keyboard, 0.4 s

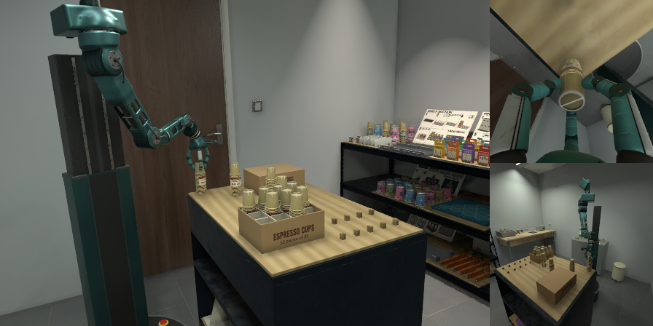R -244 382 1684, 0 100 0, -72 0 -70, 38, tips 0 -26 152, 24 14 152, -24 14 152. Base. Camera 534, -1 22 98, 100 5 0

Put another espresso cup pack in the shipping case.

> r12 x15 thumb 0 1 0 index -1 -1 0 middle 1 0 0
